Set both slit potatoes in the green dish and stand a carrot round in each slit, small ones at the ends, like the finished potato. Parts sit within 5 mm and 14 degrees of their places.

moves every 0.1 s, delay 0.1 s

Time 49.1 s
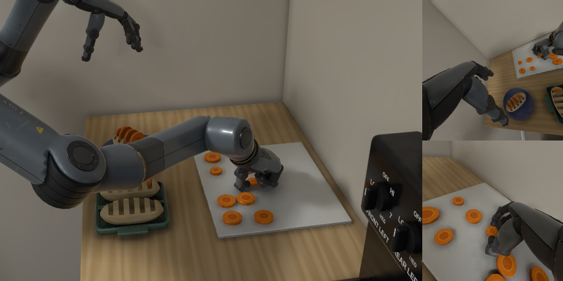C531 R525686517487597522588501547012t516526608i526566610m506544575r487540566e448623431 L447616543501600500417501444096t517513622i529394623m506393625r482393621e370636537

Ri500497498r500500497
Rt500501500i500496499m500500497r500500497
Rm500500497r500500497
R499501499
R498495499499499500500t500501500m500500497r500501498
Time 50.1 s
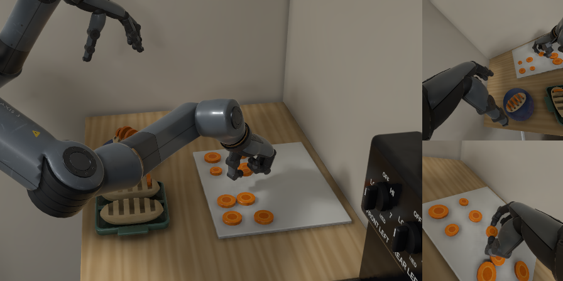C531 R520675514492599512584500554013t517525608i526565609m506544568r487541561e448621424 L448616543500600500417500444096t517513622i529394623m506393625r482393621e370636537

R481490491488489491500m500501499r500500499
R482492491489489490500
R481494491490489490500e500492483
R482495491490488490500
R482495491491488490500
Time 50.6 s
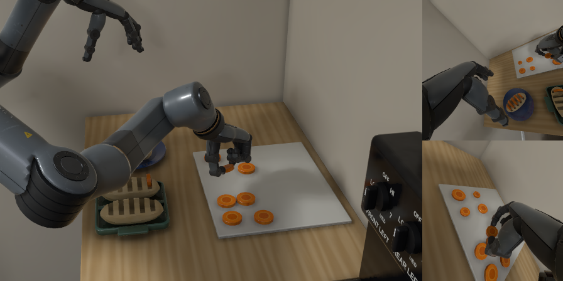C531 R511671508508599494573498569013t517525608i526565609m506545567r487541560e448618414 L448616543500600500417500444096t517513622i529394623m506393625r482393621e370636537

R482496491491489490500
R482497492492489489500
R482498492492489488500
R482498491493489488500
R482498491494489488500
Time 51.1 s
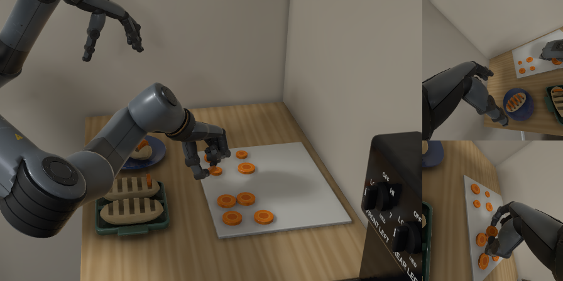C531 R501668502534592481554497584013t517525608i526565609m506545567r487541560e445615406 L448616543500600500417500444096t517513622i529394623m506393625r482393621e370636537

R483498491494489488500
R482498492494488488500
R482499492495488487500
R482500491495489487500
R482499491496489487500
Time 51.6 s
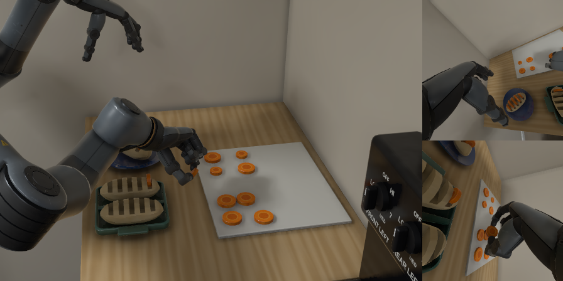C531 R493667498557580482535496593013t517525608i526565609m506545567r487541560e441613397 L448616543500600500417500444096t517513622i529394623m506393625r482393621e370636537

R482499490497488486500
R481501490498488486500
R481502490498489487500e488494484
R481502490498489487500
R481502490499488486500
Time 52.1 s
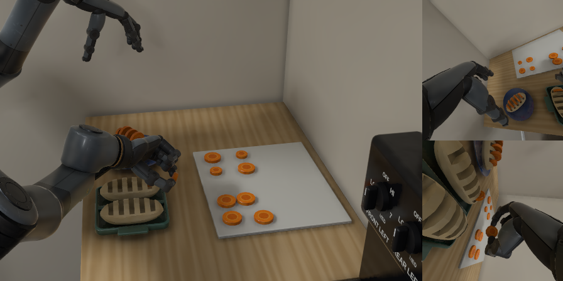C531 R483666492580560494511495599013t517525608i526565609m506545567r487541560e434611387 L448616543500600500417500444096t517513622i529394623m506393625r482393621e370636537

R480504490500488486500
R480506490500488487500
R483507491500490489500
R487506493500493492500
R493506496500496496500
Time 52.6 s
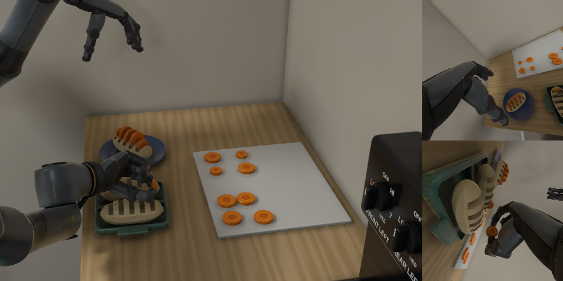C531 R473668488591540511490495599013t517525608i526565609m506545567r487541560e427609380 L448616543501600500417500444096t517513622i529394623m506393625r482393621e370636537

R498505499
R500503500
hold
hold
hold
R502502502501501499500
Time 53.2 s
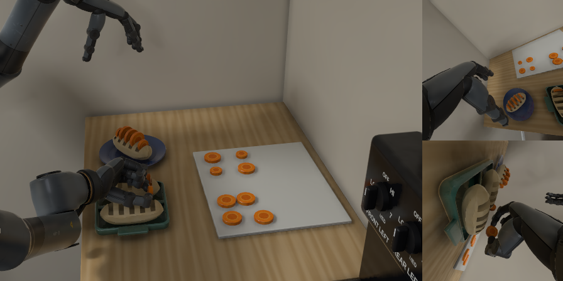C531 R472670487591538514487495599013t517525608i526565609m506545567r487541560e426609379 L448616543501600500417500444096t517513622i529394623m506393625r482393621e370636537

R503504503
R502505502
R501506500
R500506500
R499505500
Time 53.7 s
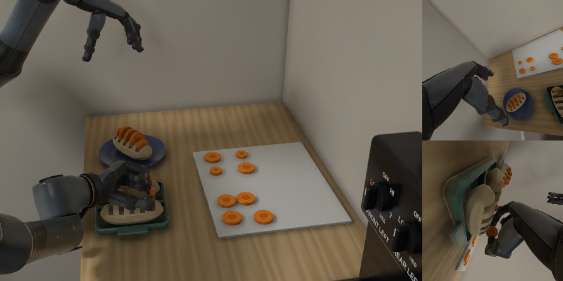C531 R473673488592537513488494599013t517525608i526565609m506545567r487541560e426611380 L448616543500600500417500444096t517513622i529394623m506393625r482393621e370636537

R500504499
R500503500
hold
R499501500
hold
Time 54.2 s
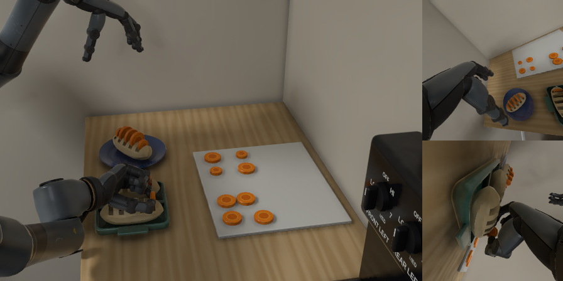C531 R473674488592537513488494599013t517525608i526565609m506545567r487541560e425612381 L448616543500600500417500444096t517513622i529394623m506393625r482393621e370636537

hold
Ri500498499
Ri500499500
Rt500499500i500501500
Rt500498500i500501500
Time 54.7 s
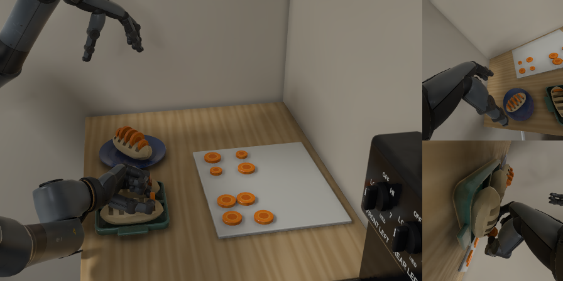C531 R473674488592537513488494599014t517525608i526565609m506545567r487541560e425612381 L448616543500600500417500444096t517513622i529394623m506393625r482393621e370636537

Rt500497500i500502500
Rt500497500i500502500
Ri500503500m500500501r500500501
Rt500501500i500503500m500499504r500499503
Rt500501500m500499505r500499505
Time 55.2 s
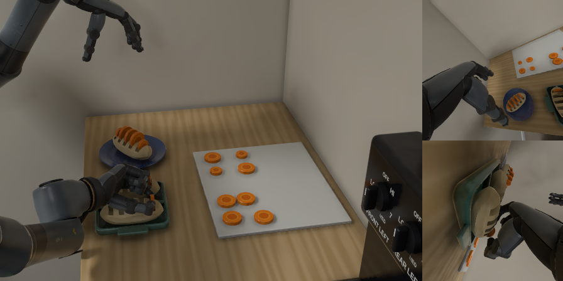C531 R473674488592537513488494599019t517521608i526568609m506545567r487541560e425612381 L448616543501600500417500444096t517513622i529394623m506393625r482393621e370636537

Rm500500505r500499505
R500499500
R499492500500500501500m500500502
R498484500500501503500r500500501
R500478499499503507500m500500501e505485495
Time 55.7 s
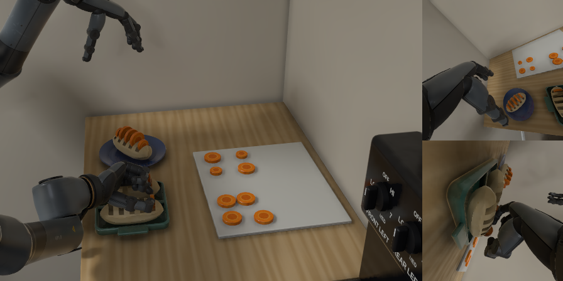C531 R473672488591539513488494599019t517522608i526570609m506544574r487540566e425611380 L448616543500600500417500444096t517513622i529394623m506393625r482393621e370636537

R503476499499506511500t500498500i500502499e509482496
R511484499499509514500t500492501i501508500
R518493499500511515500
R522497500500512515500t500495500
R523500500501512515500
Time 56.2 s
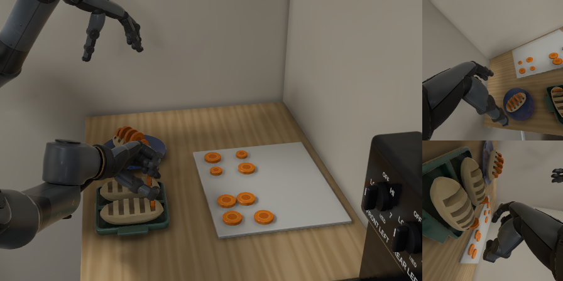C531 R478665487581559500504494600029t517515608i527577609m506544575r487540567e430604380 L448616543501600500417500444096t517513622i529394623m506393625r482393621e370636537

R523501500502512515500
R523501499502512514500
R522501499502512514500
R523502499503512515500
R523502499504511515500
